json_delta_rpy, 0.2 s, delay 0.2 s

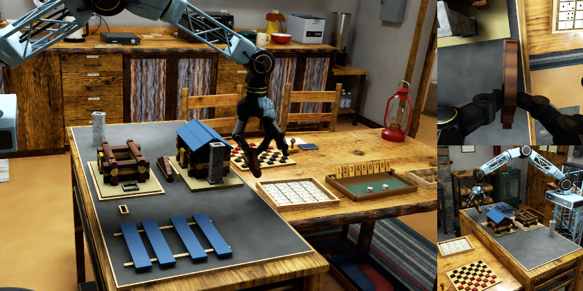R 858 -266 1042, 4 -2 -100, 98 -19 4, 9, tips 0 -17 174, 30 100 175, 0 15 177, -30 99 175. Camera 226 -1469 1564, 37 86 -36, 93 -37 7

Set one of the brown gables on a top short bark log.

{"arm": {"position": {"x": -34.6, "y": 18.7, "z": 28.0}, "rotation": {"roll": -0.1, "pitch": 0.1, "yaw": -7.6}, "grip": 0.00, "index": {"index_x": 0.0, "index_y": -4.0, "index_z": 1.2}}}
